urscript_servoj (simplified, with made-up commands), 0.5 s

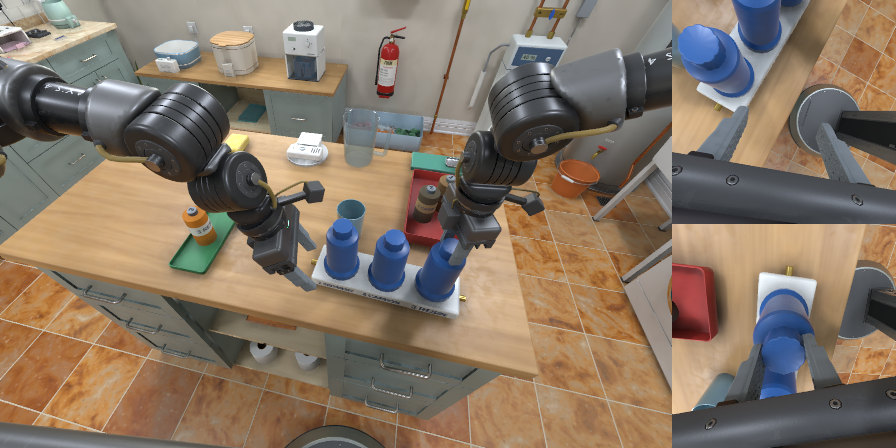R joints 119 22 -126 116 -57 14 -100, 477 -184 184, 0 0 -100, -99 -17 0, 40. L joints 103 31 -100 132 -56 -2 109, 409 80 200, 5 -42 -91, -99 -13 0, 74. Torso joints 842. Base. Head 5 49. Camera 129 7 635, 65 6 -75, 9 -100 0
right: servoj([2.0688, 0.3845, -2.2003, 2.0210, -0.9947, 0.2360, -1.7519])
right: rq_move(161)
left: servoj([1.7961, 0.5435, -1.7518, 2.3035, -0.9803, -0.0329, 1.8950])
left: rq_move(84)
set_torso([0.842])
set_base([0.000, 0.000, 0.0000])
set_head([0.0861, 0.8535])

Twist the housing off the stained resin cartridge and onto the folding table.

right: servoj([2.0927, 0.3795, -2.2258, 2.0196, -0.9696, 0.2548, -2.7101])
right: rq_move(186)
left: servoj([1.7925, 0.5445, -1.7534, 2.3003, -0.9793, -0.0343, 1.8896])
set_torso([0.843])
set_base([0.000, 0.000, 0.0002])
